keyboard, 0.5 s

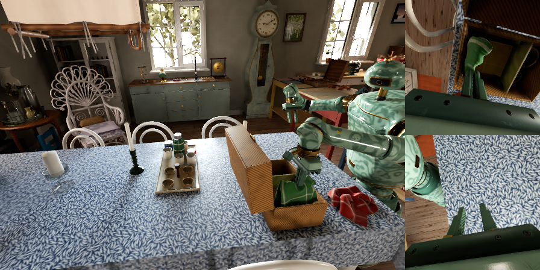R 597 505 1201, 4 89 -45, -99 -1 -10, 31. L 347 483 563, -2 100 0, -11 0 99, 3. Base. Camera 683, -1 44 90, 100 3 0

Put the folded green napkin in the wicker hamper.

L> a1 f7 x3
